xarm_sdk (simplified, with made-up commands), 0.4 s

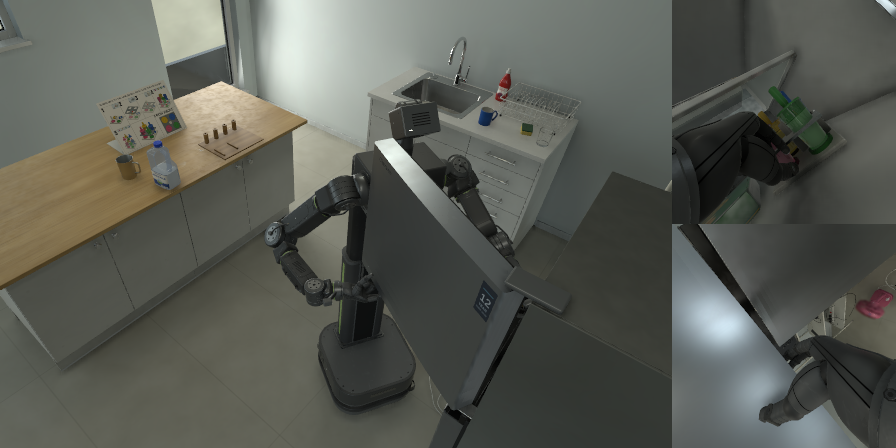R 347 -193 1227, 13 72 68, 36 61 -71, 60, tips 13 3 105, 20 76 105, 5 75 105, -8 34 55, -18 33 50. L 782 101 1284, 66 -6 -75, -74 6 -67, 7, tips 13 -27 105, 12 -55 106, 6 -37 63, -9 -34 56, -18 -32 50. Base. Camera 1156 -664 2287, -70 28 -66, 34 94 4
right.set_servo_cartesian([346.9, -193.3, 1226.9, -46.1, -10.0, -20.0])
right.set_gripper_position(633)
right.move_thumb(12.8, 2.8, 104.8)
right.move_index(20.1, 75.6, 105.0)
right.move_middle(5.0, 75.2, 104.8)
right.move_ring(-8.0, 33.7, 55.0)
right.move_little(-18.0, 32.8, 49.8)
left.set_servo_cartesian([782.0, 100.9, 1284.2, -138.2, -0.2, -94.6])
left.set_gripper_position(69)
left.move_thumb(13.0, -26.8, 104.6)
left.move_index(12.4, -55.0, 106.3)
left.move_middle(5.6, -36.9, 62.9)
left.move_ring(-8.8, -33.8, 55.5)
left.move_little(-18.0, -32.5, 50.3)
base.move(0.0, 0.0, 0.0)

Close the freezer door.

right.set_servo_cartesian([347.1, -192.6, 1227.1, -46.2, -10.0, -20.0])
right.set_gripper_position(631)
left.set_servo_cartesian([725.7, 106.6, 1289.2, -138.0, -0.1, -94.4])
left.set_gripper_position(57)
left.move_thumb(13.0, -27.6, 104.0)
left.move_index(13.1, -52.7, 105.7)
left.move_middle(5.5, -36.8, 62.9)
left.move_ring(-8.8, -34.0, 55.1)
left.move_little(-17.6, -32.9, 49.9)
base.move(0.2, 0.0, 0.0)
